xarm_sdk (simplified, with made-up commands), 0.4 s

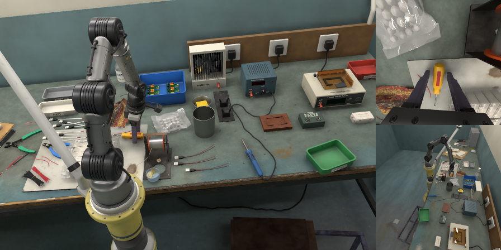R 267 221 19, -10 14 -99, -83 -56 0, 44. Camera -267 -601 942, 52 52 -68, 65 -75 -7
arm.set_servo_cartesian([266.7, 221.0, 19.3, 179.9, 9.9, -55.9])
arm.set_gripper_position(467)

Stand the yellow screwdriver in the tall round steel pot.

arm.set_servo_cartesian([266.6, 221.1, 18.8, 180.0, 9.9, -56.0])
arm.set_gripper_position(43)
